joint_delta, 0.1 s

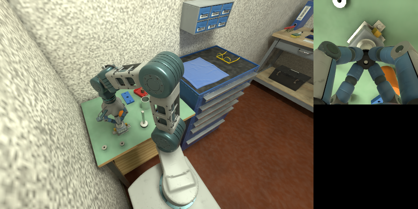R joints 13 -47 1 121 0 58 33, 473 129 953, 0 0 -100, 100 1 0, 18, tips 0 -19 157, 19 0 157, 0 19 158, -18 0 157. Torso joints 563. Base. Camera 10 127 1533, 59 -31 -74, -46 -89 0

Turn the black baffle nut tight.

R490513497500499503753485t500523486i466500476m500463475r533500477
